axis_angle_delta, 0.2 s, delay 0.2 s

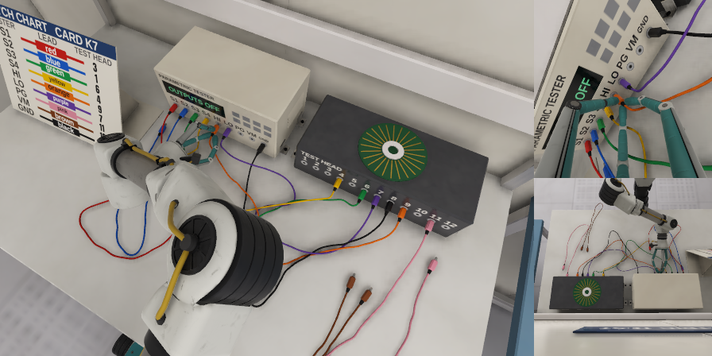R 730 71 48, 87 -1 -50, -50 0 -87, 9, tips 0 -16 200, 10 5 200, -6 3 200. Base. Camera 386 -288 724, 40 21 -89, 47 -88 0

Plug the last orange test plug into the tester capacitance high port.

position: 0.1 0.0 0.3; gripper: 0.0; thumb: 0.0 0.6 -0.2; index: -0.8 -0.4 -0.2; middle: 0.6 -0.3 -0.3
base: 0.0 0.0 0.0
